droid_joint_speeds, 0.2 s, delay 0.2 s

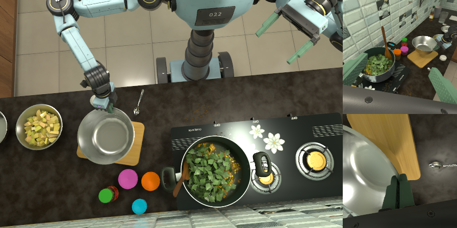R joints 61 91 -64 119 -101 69 136, 393 -452 195, 35 0 -94, -90 28 -34, 3. L joints 94 39 -27 120 -87 88 18, 355 104 598, 54 -73 -42, -84 -49 -22, 110. Torso joints 323. Camera 667 -205 1276, -21 1 -98, 9 100 -1

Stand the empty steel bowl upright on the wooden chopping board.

[-0.24, -0.05, -0.21, -0.15, -0.22, -0.41, 0.03, 1.00, 0.00, 0.00, 0.00, 0.00, 0.00, 0.00, 0.00, 0.00, 0.000]
